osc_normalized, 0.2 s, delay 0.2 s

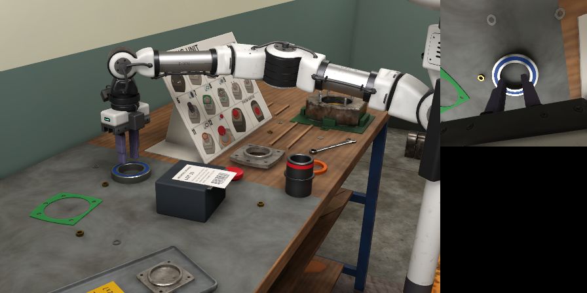R 659 550 901, 0 1 -100, 45 -89 -1, 28. Base. Camera -386 851 1360, 82 -43 -38, -46 -89 0

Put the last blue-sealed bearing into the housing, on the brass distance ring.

[-0.002, -0.014, -0.078, -0.018, -0.007, 0.000, 0.50, 0.000, 0.000, 0.000]
